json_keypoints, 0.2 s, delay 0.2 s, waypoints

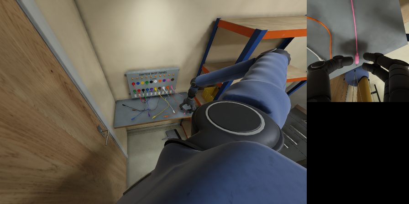R 363 -801 38, -3 7 -100, -92 -39 0, 23, tips 0 -23 159, 15 22 160, -15 22 160. Base. Head -44 46. Camera 110 -68 913, 49 -48 -73, -70 -72 0
{"arm": {"points": [365.9, -809.0, 157.4, 382.2, -792.5, 37.7, 343.0, -809.1, 37.7], "thumb": [0.0, -23.2, 158.8], "index": [15.2, 22.1, 159.8], "middle": [-15.2, 21.7, 160.1]}, "base": [0.0, 0.0, 0.000], "head": [-0.772, 0.809]}

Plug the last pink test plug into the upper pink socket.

{"arm": {"points": [365.2, -808.5, 152.5, 382.1, -792.3, 32.9, 342.3, -808.8, 32.8], "thumb": [0.0, -23.7, 158.3], "index": [15.2, 21.3, 160.0], "middle": [-15.2, 21.6, 160.2]}, "base": [0.2, -0.2, 0.000]}
